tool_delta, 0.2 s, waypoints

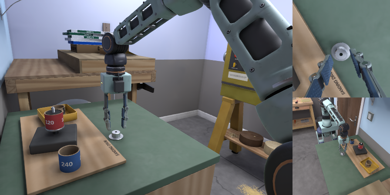R -98 289 635, 1 100 0, 92 -1 39, 44. Base. Camera 347, 1 28 96, 100 -5 0

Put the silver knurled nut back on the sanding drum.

R499499517 B500500500
